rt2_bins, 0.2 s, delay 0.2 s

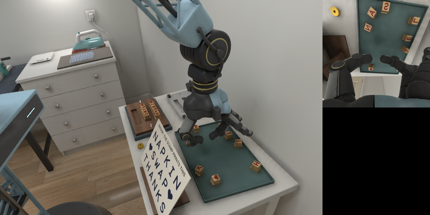R 705 16 79, 3 1 -100, 98 19 3, 19, tips 0 -22 158, 30 124 157, 0 20 161, -30 119 162. Base. Camera 583 -400 502, 1 82 -57, 99 -9 -12

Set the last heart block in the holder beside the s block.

0 127 104 122 126 128 127 224 128 128 128 128 128 128 128 128 128 128 130 127 128 128 128
